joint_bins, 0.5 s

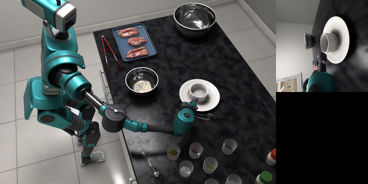R joints 97 64 -89 49 -12 60 -26, 588 -414 95, 63 69 -35, 3 -47 -88, 40. Torso joints 421. Camera 156 -1026 1105, 15 58 -80, 96 -28 -2

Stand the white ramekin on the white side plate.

143 134 127 130 114 135 144 255 128
